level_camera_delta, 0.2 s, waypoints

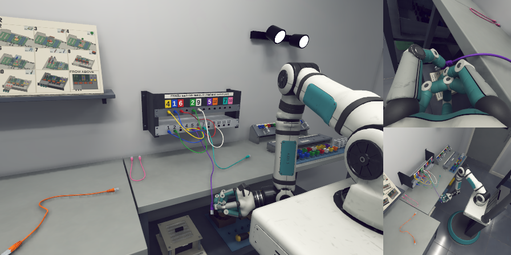R 95 494 656, -96 27 11, 23 45 86, 21, tips 0 -19 132, -14 5 115, 10 15 133, -11 15 133, 20 7 90. Base. Camera 1308, 0 27 96, 100 -2 0

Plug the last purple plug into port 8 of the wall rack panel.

R489503503500500499501t500500501i496501492m501501501r500500500l499499503 B500500500
